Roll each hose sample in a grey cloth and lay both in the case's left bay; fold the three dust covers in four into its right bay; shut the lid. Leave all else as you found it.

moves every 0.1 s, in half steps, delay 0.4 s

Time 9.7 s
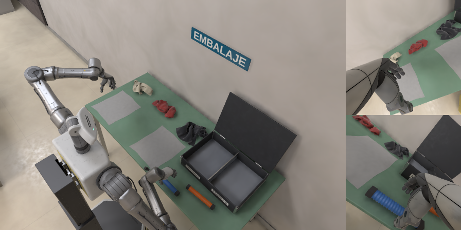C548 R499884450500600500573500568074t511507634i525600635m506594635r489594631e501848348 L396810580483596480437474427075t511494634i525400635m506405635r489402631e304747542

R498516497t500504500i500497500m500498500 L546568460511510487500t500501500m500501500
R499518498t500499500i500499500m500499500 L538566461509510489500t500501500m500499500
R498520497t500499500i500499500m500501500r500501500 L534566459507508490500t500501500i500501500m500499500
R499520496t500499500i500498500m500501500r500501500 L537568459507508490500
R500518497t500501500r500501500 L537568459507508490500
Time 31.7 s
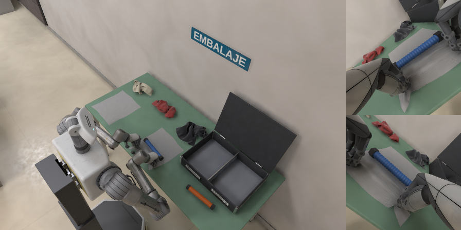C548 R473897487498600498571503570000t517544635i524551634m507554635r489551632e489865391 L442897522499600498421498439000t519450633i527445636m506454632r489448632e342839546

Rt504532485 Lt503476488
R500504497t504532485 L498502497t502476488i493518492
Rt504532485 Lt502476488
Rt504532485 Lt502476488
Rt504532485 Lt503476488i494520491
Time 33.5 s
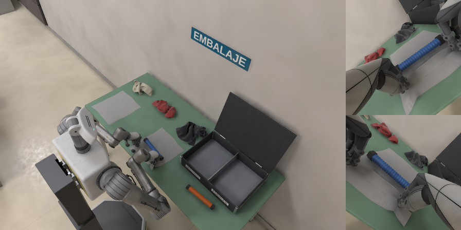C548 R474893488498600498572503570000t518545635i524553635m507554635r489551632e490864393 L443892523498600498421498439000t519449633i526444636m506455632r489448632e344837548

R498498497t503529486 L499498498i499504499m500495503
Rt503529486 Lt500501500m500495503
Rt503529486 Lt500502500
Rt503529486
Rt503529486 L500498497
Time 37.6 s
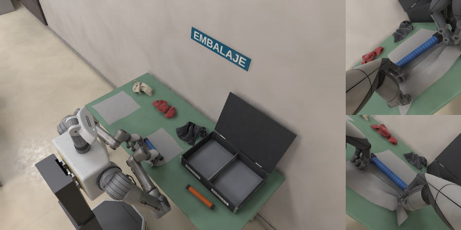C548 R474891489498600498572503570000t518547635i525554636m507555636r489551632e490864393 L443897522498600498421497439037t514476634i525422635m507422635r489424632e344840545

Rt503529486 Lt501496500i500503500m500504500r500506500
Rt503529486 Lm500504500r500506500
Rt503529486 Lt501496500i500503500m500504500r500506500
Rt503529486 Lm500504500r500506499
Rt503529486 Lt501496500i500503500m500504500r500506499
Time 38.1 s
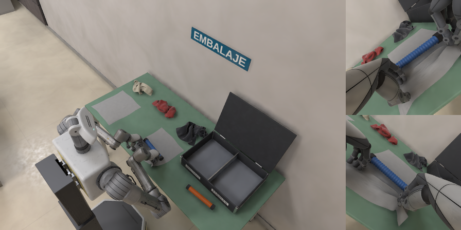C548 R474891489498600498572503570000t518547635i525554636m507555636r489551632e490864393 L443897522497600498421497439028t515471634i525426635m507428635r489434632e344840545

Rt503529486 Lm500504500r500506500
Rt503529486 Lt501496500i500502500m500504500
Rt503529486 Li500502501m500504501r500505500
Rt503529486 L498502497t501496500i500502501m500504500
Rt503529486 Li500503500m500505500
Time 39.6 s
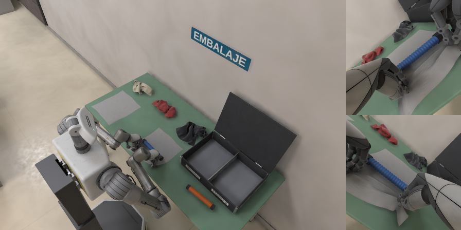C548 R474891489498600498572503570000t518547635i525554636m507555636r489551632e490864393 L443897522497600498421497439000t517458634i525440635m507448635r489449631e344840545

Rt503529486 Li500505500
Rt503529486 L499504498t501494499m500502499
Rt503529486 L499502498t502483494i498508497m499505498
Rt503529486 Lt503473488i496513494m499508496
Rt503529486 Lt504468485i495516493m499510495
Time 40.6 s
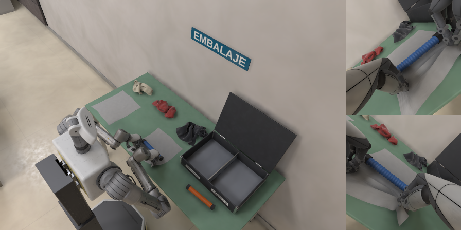C548 R474891489498600498572503570000t518547635i525554636m507555636r489551632e490864393 L443897522497600498421497439000t518454635i519444636m507450635r489449631e344840546

Rt503529486 Lt504468485
Rt503529486 Lt504468485
Rt503529486 Lt504468485
Rt503529486 L499498498t504468485
Rt503529486 L499496498t504468485
Rt503529486 L502492499t504468485
Rt503529486 L502488499t504468485
Rt503529486 L502484499t504468485
Rt503529486 L501484502t504468485
Rt503529486 L501486502t504468485
Rt503529486 L502486499t500499499i505501500m499495500r500496500
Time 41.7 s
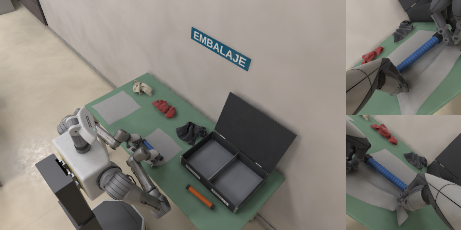C548 R474891489498600498572503570000t518547635i525554636m507555636r489551632e490864393 L443896522497600498421497439000t518454635i519445636m507450635r489449631e345840546

Rt503529486 L502484499
Rt503529486 Lt500500499i505501500
Rt503529486 L499496498t501497498i501503498
Rt503529486 Lt501494498i499504498m501500500
Rt503529486 Lt501495499i499503499m500501500
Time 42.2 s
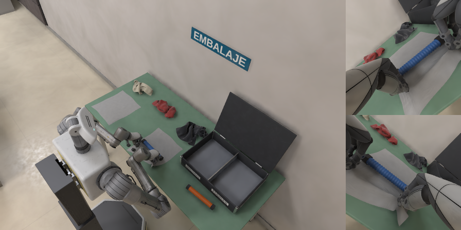C548 R474891489498600498572503570000t518547635i525554636m507555636r489551632e490864393 L444892523497600498421497439000t518455635i522444636m507448635r489447631e345838547

Rt503529486 Lt501494499i499504499
Rt503529486 L500498497t500495499
Rt503529486 Lt500498499i500502499m500499500
Rt503529486 Lm500499500
Rt503529486 Lm500500499
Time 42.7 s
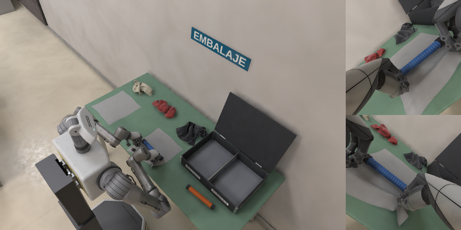C548 R474891489498600498572503570000t518547635i525554636m507555636r489551632e490864393 L444891523497600498421497439000t518454635i525444636m507446635r489445631e345838547

Rt503529486 Lt501496499i499503499m500501500
Rt503529486 Lt501495499i499504499m500501500
Rt503529486
Rt503529486 Lt500496499i499503499
Rt503529486 Lt500498499i499502499
Rt503529486
Rt503529486
Rt503529486 Lt501496499i500503499
Rt503529486 L498498497t501497499i500502499m500499500r500499500
Rt503529486 L494500492500500497500t499505500i500495500m500492501r500492501
Rt503529486 L491500487502500496500t497517500i501484501m500483501r500484501
Rt503529486 L487500485t496523500i500480500m500478501r500480500
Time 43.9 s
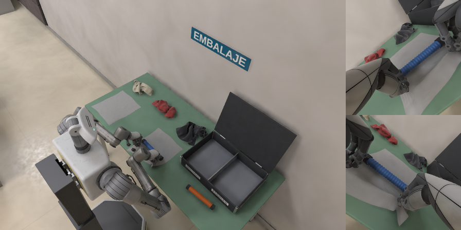C548 R474891489498600498572503570000t518547635i525554636m507555636r489551632e490864393 L444891523497600498421497439000t518455634i525444636m506446635r489445631e345838547

Rt503529486 L488500484503500498500i500482499m500485499r500487499
Rt503529486 L490502485i499490499m500489499r500489499
Rt503529486 L491502487500498497500
Rt503529486
Rt503529486 L498500497502500499500
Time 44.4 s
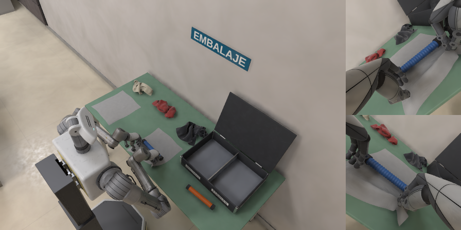C548 R474891489498600498572503570000t518547635i525554636m507555636r489551632e490864393 L442892520499600500421499439033t514474635i525425636m506425636r489425631e343840545

Rt503529486 L498504497
Rt503529486 L497510495
Rt503529486 L497510495e501500502
Rt503529486 L497510495
Rt503529486 L497510495
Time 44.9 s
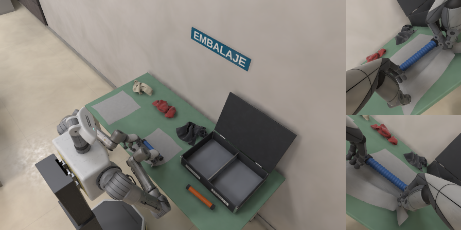C548 R474891489498600498572503570000t518547635i525554636m507555636r489551632e490864393 L440893519501600500421501438041t514478634i525421635m506420635r489419631e341841544

Rt503529486 L497510492
Rt503529486
Rt503529486
Rt503529486
Rt503529486
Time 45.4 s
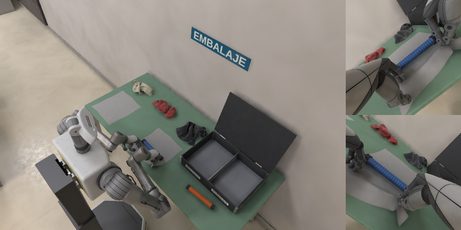C548 R474891489498600498572503570000t518547635i525554636m507555636r489551632e490864393 L440896518501600500421501438041t514478634i525421635m506420635r489419631e341842543

Rt503529486
Rt503529486 L499500498
Rt503529486 L499502498
Rt503529486 L499502498
Rt503529486 L500502497
Rt503529486
Rt503529486 L499502498
Rt503529486
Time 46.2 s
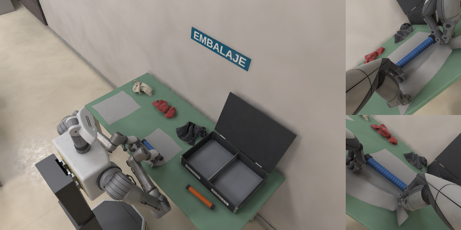C548 R474891489498600498572503570000t518547635i525554636m507555636r489551632e490864393 L439897518501600500421501438041t514478634i525421635m506420635r489419631e340843543

Rt503529486
Rt503529486
Rt503529486 Lt500501500
Rt503529486
Rt503529486
Rt503529486 Lt501497500i500502500m500502500r500502500
Rt503529486 L499504498t501495500i500505500m500505500r500504500
Rt503529486 Lr500504500
Rt503529486 Li500505500m500505500r500504500
Rt503529486 Lt501495500i500505500m500505500r500504500
Rt503529486 Li500505500r500504500
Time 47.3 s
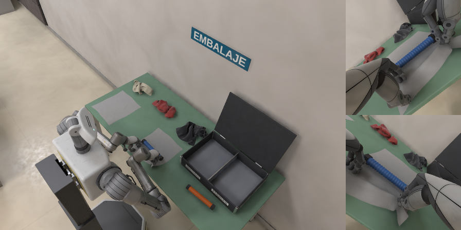C548 R474891489498600498572503570000t518547635i525554636m507555636r489551632e490864393 L440897518501600500421501438039t514478634i525423635m506422635r489421631e340843542

Rt503529486 Lt501494500i500505500m500505500r500504500
Rt503529486 Lt501494500i500505500m500505500r500504500
Rt503529486 Lt501493500i500505500m500505500r500504500
Rt503529486 Lt501493500i500506500m500505500r500504500
Rt503529486 L502504499t501492499i500506500m500505500r500504500
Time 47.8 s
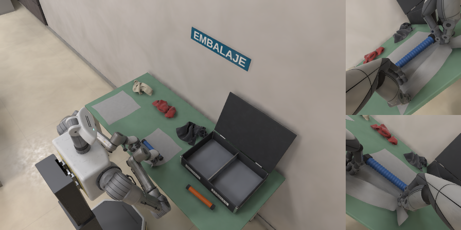C548 R474891489498600498572503570000t518547635i525554636m507555636r489551632e490864394 L440897518500600500421500438030t514476635i525430636m506429635r489427631e340843543

Rt503529486 Lt501492499i500506500m500505500r500504500
Rt503529486 Lt501492499i500506500m500505500r500504500
Rt503529486 L498502497i500506500m500505500r500504500
Rt503529486 Lt501496500i500506500m500505500r500504500
Rt503529486 L498504497t501496500i500506499m500505500r500504500
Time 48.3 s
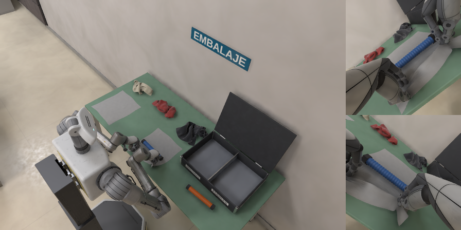C548 R474891489498600498572503570000t518547635i525554636m507555636r489551632e490864394 L440897518500600500421500438015t515469634i525438636m506437635r489434631e341843543

Rt503529486 Lt501496500i500506498m500505500r500504500
Rt503529486 Lt501496500m500505500r500504500
Rt503529486 L499504498t501495500m500505500r500505500
Rt503529486 Lt501495500i499502500r500505500
Rt503529486 Lt501493500r500505500
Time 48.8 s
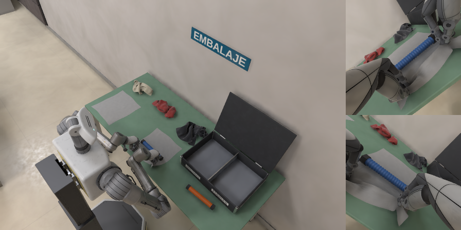C548 R474891489498600498572503570000t518547635i525554636m507555636r489551632e490864394 L440897518501600500421501438000t516462634i525447635m506445635r489440631e340843542

Rt503529486 Lt501489497i498503499m500504498r500505500
Rt503529486 Lt503478492i497510496m499507496
Rt503529486 Lt504468486i495516493m499510494
Rt503529486 L499504498t504468486
Rt503529486 Lt504470487
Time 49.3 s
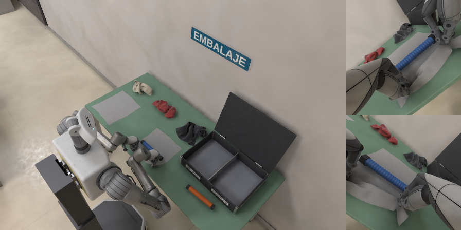C548 R474891488498600498572503570000t518547635i525554636m507555636r489551632e490864394 L440897518501600500421501438000t516461636i525447635m507447636r489447631e341843542

Rt503529486 Lt504470487i493512494
Rt503529486 L499504498t504470487
Rt503529486 Lt503471487
Rt503529486 Lt503471487
Rt503529486 Lt503471487
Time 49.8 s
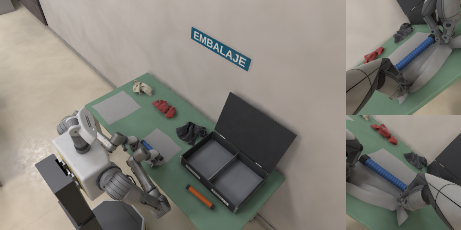C548 R474891489498600498572503570000t518547635i525554636m507555636r489551632e490864394 L440897518501600500421501438000t517457634i528451634m507448635r489449631e340843542

Rt503529486 Lt503471487
Rt503529486 Lt503471487
Rt503529486 Lt503472487
Rt503529486 Lt503472487
Rt503529486 Lt503472487
Rt503529486 Lt503472487
Rt503529486 Lt503472487
Rt503529486 Lt503472487
Rt503529486 Lt503472487
Rt503529486 Lt503472487
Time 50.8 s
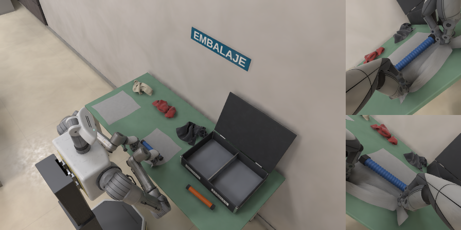C548 R474891489498600498572503570000t518547635i525554636m507555636r489551632e490864394 L440897518501600501421501438000t517457634i528450634m507448635r489449631e341843542

Rt503529486 L500498500t503472487
Rt503529486 L501494502t503472487
Rt503529486 L504490502t503472487
Rt503529486 L504486502t503472487
Rt503529486 L504482502500500503500t503472487
Rt503529486 L504482502t503472487
Rt503529486 L504484502t503472487
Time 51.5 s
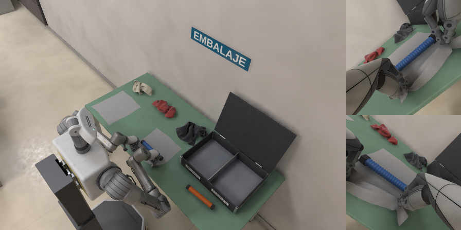C548 R474891489498600498572503570000t518547635i525554636m507555636r489551632e490864394 L440896518501600500421501438000t517457634i528450634m507448636r489449631e341843543

Rt503529486 L503484505500502500500t503472487
Rt503529486 L502484503t503472487
Rt503529486 Lt503472487
Rt503529486 Lt503472487
Rt503529486 Lt503472487
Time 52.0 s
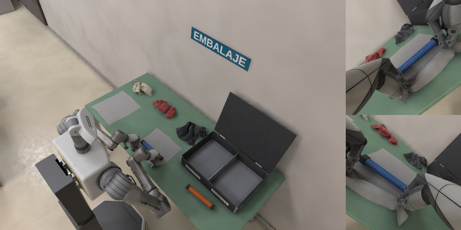C548 R474891489498600498572503570000t518547635i525554636m507555636r489551632e490864394 L441892519500600500421500438000t517457634i528450634m507447636r489449631e342841545

Rt503529486 Lt503472487
Rt503529486 Lt503472487
Rt503529486 Lt503472487
Rt503529486 L502500499t503472487
Rt503529486 Lt503472487
Rt503529486 Lt503472487
Rt503529486 Lt503472487
Rt503529486 Lt503472487
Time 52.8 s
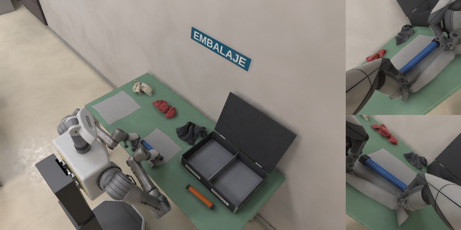C548 R474891489498600498572503570000t518547635i525554636m507555636r489551632e490864393 L442891520499600500421499439000t517457634i528450634m507447636r489449631e343840545

Rt503529486 Lt503472487
R504492502502500499500t503529486 L501492502t503472487
R509484506t503529486 L506482505500498500500t503472487
R512478506502500499500t503529486 L511478509t503472487
R512478506503500498500t503529486 L511478509502498499500t503472487
R513480508t503529486 L511476509502498499500t503472487
R513480508503502498500t503529486 L510476507t503472487e515486514
R514482510t503529486 L511482509t503472487e515484514
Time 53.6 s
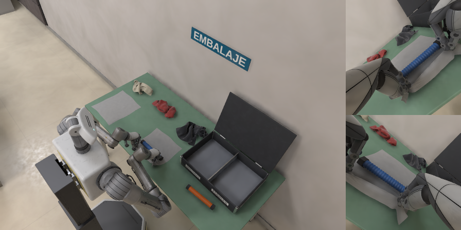C548 R476888490498600499572502570000t518547635i525554636m507555636r489551632e491864395 L443888521499600500421499438000t517457634i528450634m507447636r489449631e344839546

R516484513t503529486 L515486514t503472487
R518488515t503529486 L516488516t503472487
R518488515t503529486 L517486517t503472487
R518486515t503529486 L519486516t503472487
R519488513t503529486 L518488515t503472487
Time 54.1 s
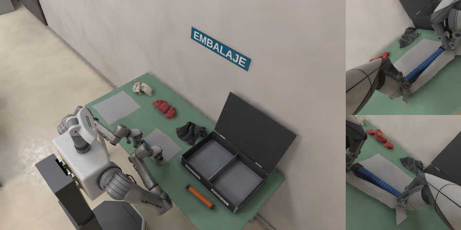C548 R480883493500600501572500569000t518547635i525554636m507555636r489551632e493862398 L447883525500600500422500437000t517457634i528450634m507447636r489449631e347836549

R519494513t503529486 L518494515t503472487
R519500513t503529486e515488511 L519498516t503472487
R519502516t503529486 L519502516t503472487
R519502516t503529486 L519502516t503472487
R519502516t503529486 L519502516t503472487
